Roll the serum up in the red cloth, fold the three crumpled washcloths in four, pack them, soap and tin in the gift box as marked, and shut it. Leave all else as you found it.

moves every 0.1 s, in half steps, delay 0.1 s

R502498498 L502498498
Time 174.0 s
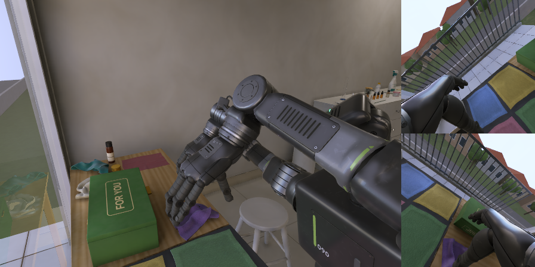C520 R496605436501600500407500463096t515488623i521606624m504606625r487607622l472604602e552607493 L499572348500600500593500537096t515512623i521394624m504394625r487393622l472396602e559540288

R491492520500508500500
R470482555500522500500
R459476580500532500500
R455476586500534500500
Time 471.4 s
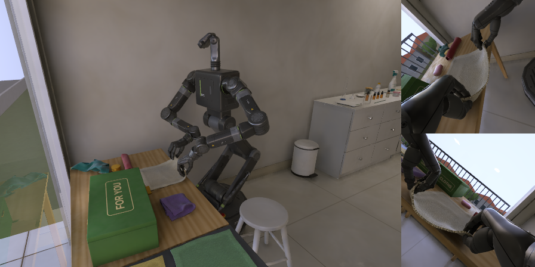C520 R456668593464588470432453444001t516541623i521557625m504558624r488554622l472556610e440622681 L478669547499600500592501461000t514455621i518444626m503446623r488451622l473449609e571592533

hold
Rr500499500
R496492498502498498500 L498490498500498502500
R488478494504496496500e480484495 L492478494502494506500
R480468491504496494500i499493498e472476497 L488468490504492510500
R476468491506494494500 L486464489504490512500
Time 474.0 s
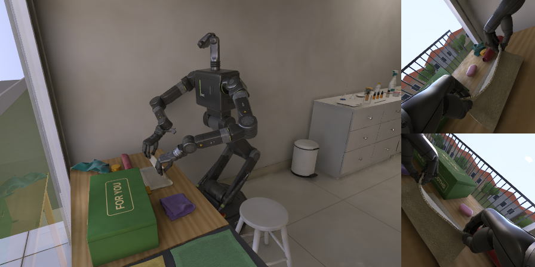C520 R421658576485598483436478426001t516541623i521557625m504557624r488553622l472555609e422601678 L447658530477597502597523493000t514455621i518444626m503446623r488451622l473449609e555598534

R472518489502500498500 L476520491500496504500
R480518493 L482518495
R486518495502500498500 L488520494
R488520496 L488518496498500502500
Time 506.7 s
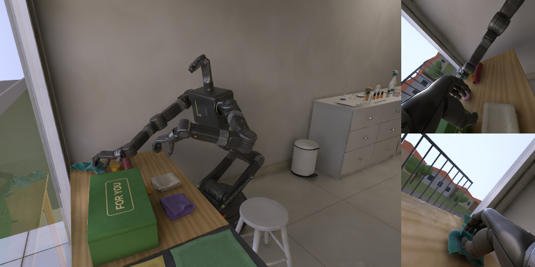C520 R344670571442582500418442500013t516538621i521563623m504567624r487566622l472568609e428622639 L451631534478597514581526447046t515484625i521423626m504423626r487423621l472421610e553610522

Rm500497500r500496500l500496500
Rt500501500i500498500m500497500r500496500l500496500
R500498504t500503500i500497500m500497500r500497500
Rt500505499i499496499m500497500r500497500l500498500
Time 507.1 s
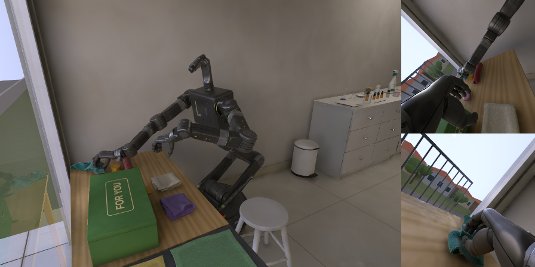C520 R344670571442582500418442500009t516538621i521561624m504564624r488561622l472563609e428622639 L451631534478597514581526447046t515484625i521423626m504423626r487423621l472421610e553610522

Rt500504499l500498500
Rt500505499i500495499m500497500r500497500l500497500
Rm500497499
Rt501507498i500494499m500496499
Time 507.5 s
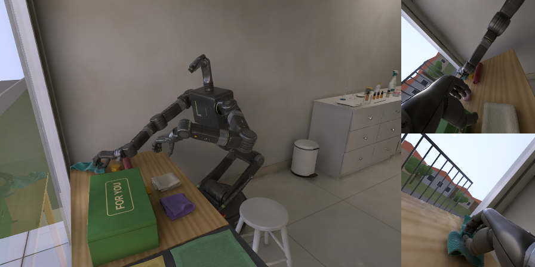C520 R344670571442582500418442500003t516541622i521559625m504560624r488557622l472559609e428622639 L451631534478597514581526447046t515484625i521423626m504423626r487423621l472421610e553610522

Rt502514495i499490497m500495499r500498500l500498500
R500498504t502517493i499488496m500494498r500498500
Rt503519491i499486495m500494498r500498500l500498500
Rm501494498r500498500l501498500
Rt502517492r500498500
Rt503521490i500484494m501494497l500498500
R502498504m500493497r500498500
Rt503522489
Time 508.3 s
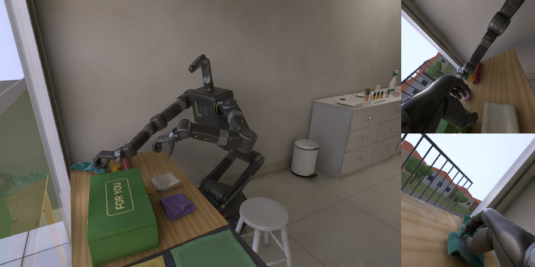C520 R344670571442582500418442500001t516542622i521558625m505557624r487554622l472556609e429622639 L451631534478597514581526447046t515484625i521423626m504423626r487423621l472421610e553610522

Rl500499500
Ri498483493
Rm500493497
hold
Rt502523489
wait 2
Rr500499500l500499500
Rm501492497
R502496506
hold
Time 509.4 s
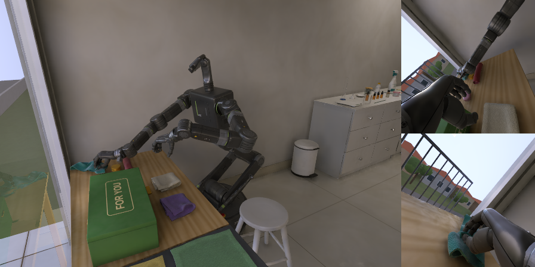C520 R344670572442582500418442500000t516543622i522558625m504557625r487552622l472554609e428622639 L451631534478597514581526447046t515484625i521423626m504423626r487423621l472421610e553610522

hold
hold
R504484504
R506472504
R506466504
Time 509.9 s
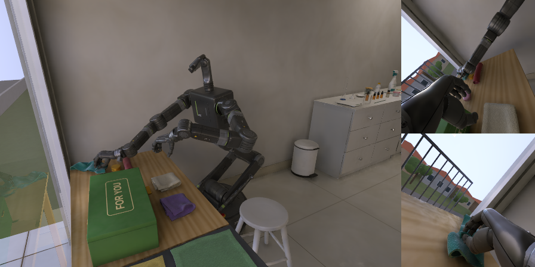C520 R345668572442582500418442500000t516542622i522558625m504557625r487552622l472554609e426622642 L451631534478597514581526447046t515484625i521423626m504423626r487423621l472421610e553610522

R508466504
R508468502e482486511
R508468502
R508466504
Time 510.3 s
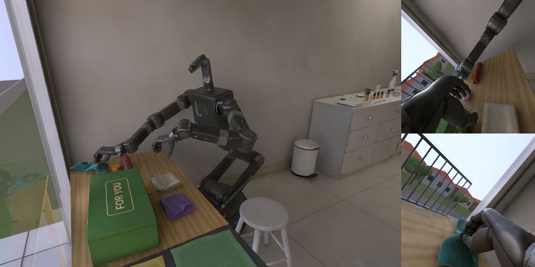C520 R346662572442582500418442500000t516542622i522558625m504557625r487552622l472554609e421620645 L451631534478597514581526447046t515484625i521423626m504423626r487423621l472421610e553610522

R506468504
R504480504
hold
hold
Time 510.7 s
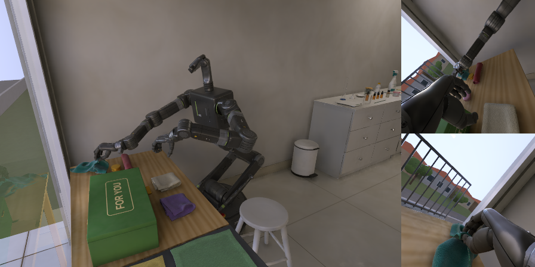C520 R347657572442582500418442500000t516542622i522558625m504557625r487552622l472554609e420619647 L451631534478597514581526447046t515484625i521423626m504423626r487423621l472421610e553610522

hold
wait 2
R500498500
hold
hold
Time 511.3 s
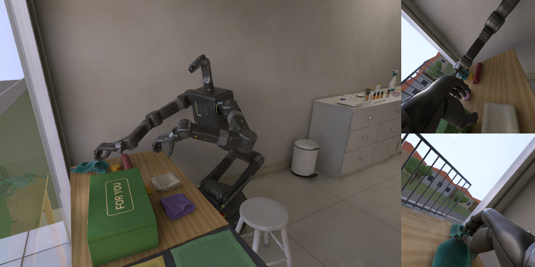C520 R347657572442582500418442500000t516542622i522558625m504557625r487552622l472554609e420619646 L451631534478597514581526447046t515484625i521423626m504423626r487423621l472421610e553610522

hold
R504474504500498500500
R508450504500496500500
R510440504
R510442504500496500500
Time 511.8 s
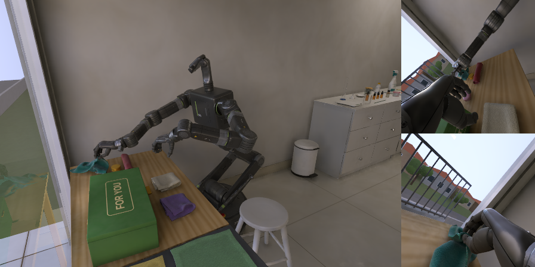C520 R348651572442582499418442499000t516542622i522558625m504557625r487552622l472554609e417616650 L451631534478597514581526447046t515484625i521423626m504423626r487423621l472421610e553610522

R510442502500494500500
R508440504
R510444504500496498500e484472511
R510444504500494500500
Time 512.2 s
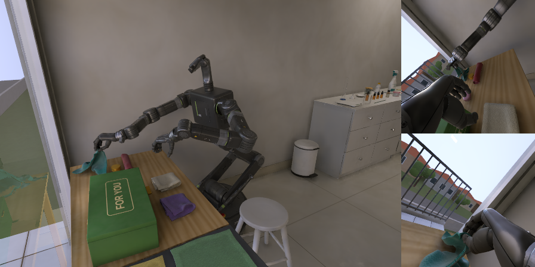C520 R350639572443582498418442496000t516542622i522558625m504557625r487552622l472554609e413612653 L451631534478597514581526447046t515484625i521423626m504423626r487423621l472421610e553610522

R512444502500494500500
R514446497500494500500t502523489
R516448495500496500500
R516448495500496500500
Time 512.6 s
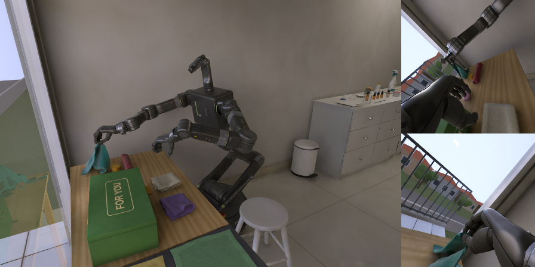C520 R352628571443582495419443492000t516543622i522559625m504557625r487552622l472554609e411607654 L451631534478597514581526447046t515484625i521423626m504423626r487423621l472421610e553610522

R518448495498494500500
R516450497500494500500
R516448497500494500500e496472500
R516448497500494500500e496470500
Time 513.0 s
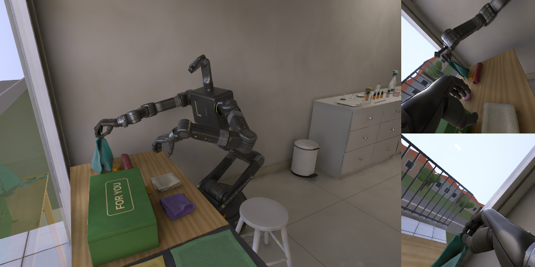C520 R356618569443582493419443489000t517543622i522559625m504557625r487552622l472554609e410602655 L451631534478597514581526447046t515484625i521423626m504423626r487423621l472421610e553610522

R516448497500494500500i498482493
R514452497500494500500
R510468500
Rt502524488r500499500
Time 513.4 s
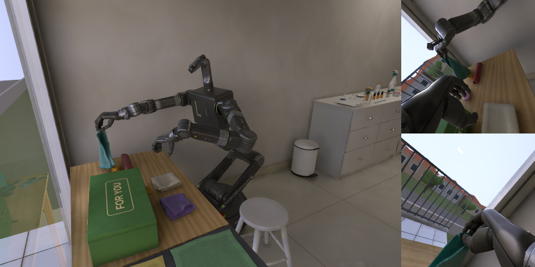C520 R359608568443582490419442486000t517543622i523558625m504556625r487552622l472554609e410598655 L451631534478597514581526447046t515484625i521423626m504423626r487423621l472421610e553610522

Ri497482493
Rm500492497
hold
Rl500499500
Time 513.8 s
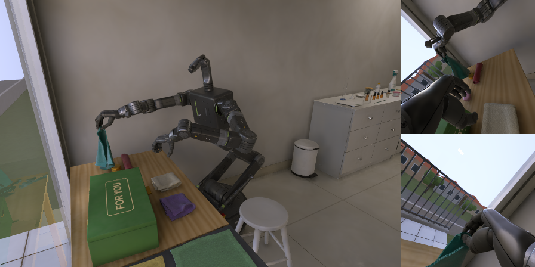C520 R359607568443582490419442486000t516542622i521558626m504556625r487551622l472554609e410598655 L451631534478597514581526447046t515484625i521423626m504423626r487423621l472421610e553610522

Ri498481493
hold
R500492504t503525488r500499500e506506496 L502500502
R500484504i501481492m501492496l501499500e512512492
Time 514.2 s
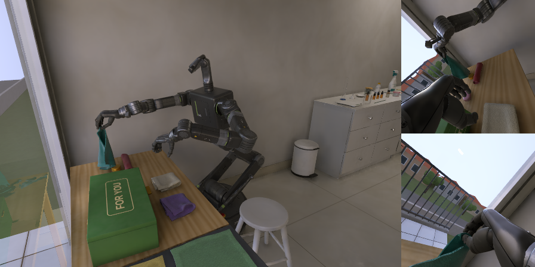C520 R359607568443582490419442486000t515542623i519558626m504556625r487551622l472553609e410599655 L451631534478597514581526447046t515484625i521423626m504423626r487423621l472421610e553610522

R502476504e518510489 Le500488506
R502474502498500500500t504526487e520502489 L500500504e500484506
R502468502e522492489 Le500480508
R502466504e526486491 Le500478510
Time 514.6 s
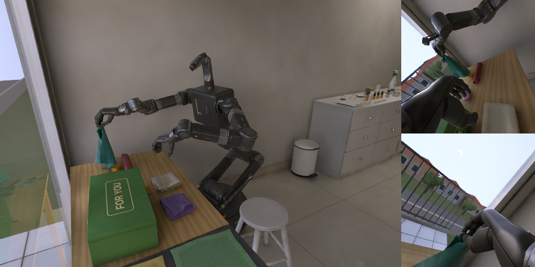C520 R359602568443582490419442486000t516543622i524557626m504556625r487550622l473552609e413599653 L451631534478597514581526447046t515484625i521423626m504423626r487423621l472421610e554606523

R502460504e528480489 Le500474512
R500460504e528474489 Le500472512
R500460504e528470489 Le500472512
R500456504500500502500e528466489 Le500472512
